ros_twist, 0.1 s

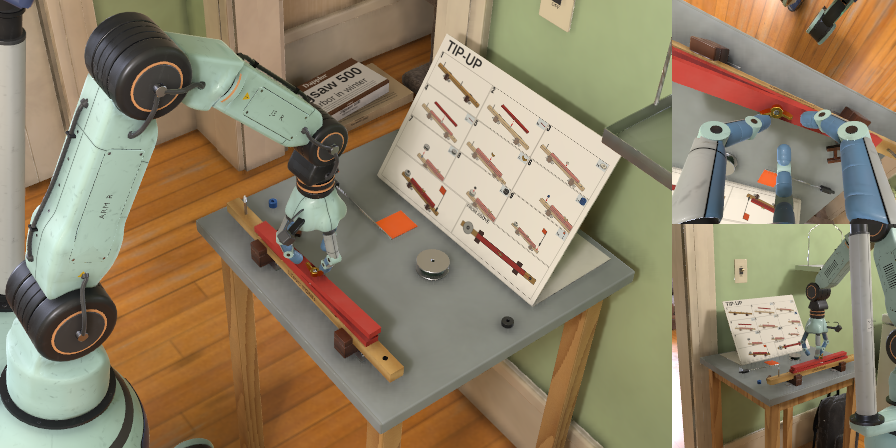R 368 107 93, 0 0 -100, -20 98 0, 41, tips 0 -26 146, 26 15 147, -26 15 147. Base. Camera 1 -1025 1274, 24 69 -68, 94 -33 0

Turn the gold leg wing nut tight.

twist: {linear: {x: -0.094, y: -0.027, z: 0.000}, angular: {x: -0.04, y: 0.02, z: 0.75}}
gripper: {position: 0.044}
thumb: {thumb_x: 0.000, thumb_y: 0.000, thumb_z: 0.000}
index: {index_x: 0.000, index_y: 0.000, index_z: 0.000}
middle: {middle_x: 0.000, middle_y: 0.000, middle_z: 0.000}
cmd_vel: {linear: {x: 0.000, y: 0.000}, angular: {z: 0.00}}
